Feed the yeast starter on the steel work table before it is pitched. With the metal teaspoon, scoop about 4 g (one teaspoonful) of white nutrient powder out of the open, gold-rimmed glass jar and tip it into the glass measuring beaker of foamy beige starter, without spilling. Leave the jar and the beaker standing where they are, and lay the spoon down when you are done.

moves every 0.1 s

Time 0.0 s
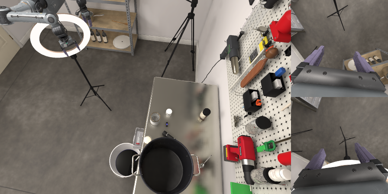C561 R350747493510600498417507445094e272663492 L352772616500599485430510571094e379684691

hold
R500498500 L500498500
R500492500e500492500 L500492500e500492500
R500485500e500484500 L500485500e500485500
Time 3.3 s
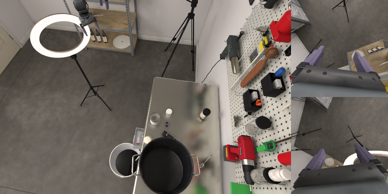C561 R395717518510600498416507446094e319633519 L398742640500599485431510572094e429654716

B538532498
B532527498
B525521498
B517514499
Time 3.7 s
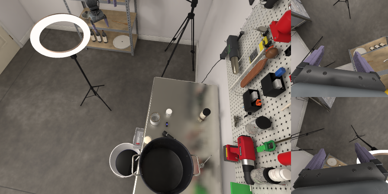C561 R412717528510600498416507447094e335633529 L417742650499599485432510572094e446654725

B508507500
B503501499
B504497498
B508496495
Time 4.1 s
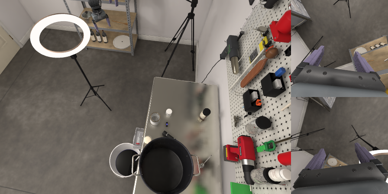C561 R416717529509600498415507447094e337633529 L420742651499599485432510572094e450654725

B513495493
B518493490
B522491488
B525490486
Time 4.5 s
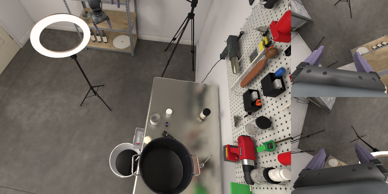C561 R418717522509600497414507450094e340633525 L426742644499599485434510574094e458654718

B528488484
B532486482
B536484479
B539483477
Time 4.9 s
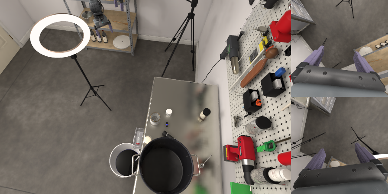C561 R422717510509600497411507455094e344633517 L437742631498599485438510578094e472654703

B543482476
B546480474
B548478472
B551477470
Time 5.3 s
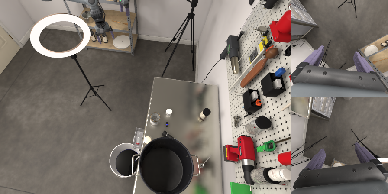C561 R427717491509600496408507462094e349633504 L451742611497599486444510583094e492654680

B554476469
B556475468
B558474467
B560473465
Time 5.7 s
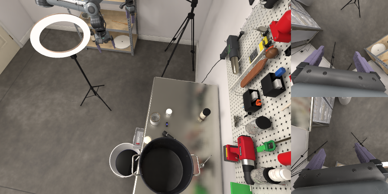C561 R430717468509600495405507471094e354633488 L466742585496599486453510588094e514654649

B562472464
B563471463
B565471463
B566470462
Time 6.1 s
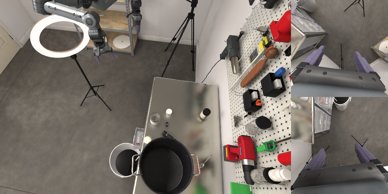C561 R431717441508600494402507482094e358633470 L480742553494599487463510592094e535654611

B567469461
B567469461
B568469461
B568469461
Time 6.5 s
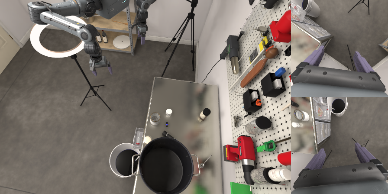C561 R430717415507600494401507492094e360633450 L490742522493599487473510596094e552654569

B568469460
B567470461
B567470462
B566470462
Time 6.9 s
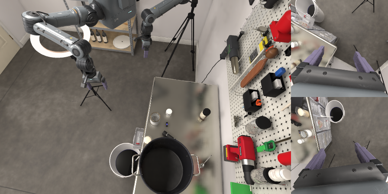C561 R424717384507600493400507506094e360633429 L498742481491599488486510598094e565654525

B565470462
B564471463
B562472464
B560473465
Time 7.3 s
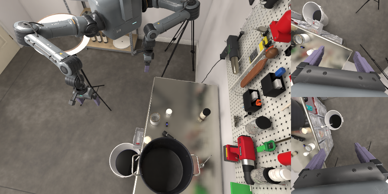C561 R415717357506600492402507517094e357633410 L500742445490599490497510599094e571654482

B558474466
B556475468
B554476469
B552477470
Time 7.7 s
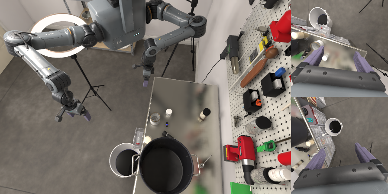C561 R405717335505600491404507527094e353633394 L499742415489599491507510599094e573654443

B549478472
B545480474
B542481476
B539483477
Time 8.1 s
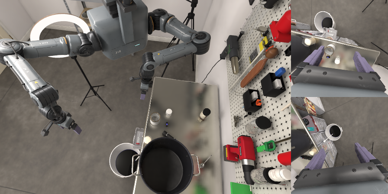C561 R396717318504600491406507535094e348633381 L495742390488599492515510598094e572654412

B536485479
B533486481
B529487484
B525489486
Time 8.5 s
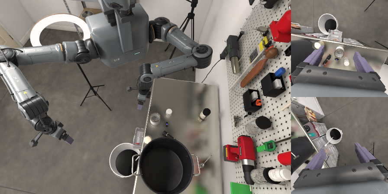C561 R388717306504600491409507540094e344633372 L491742372488599492521510597094e569654390

B521491488
B517493490
B513495492
B509497495
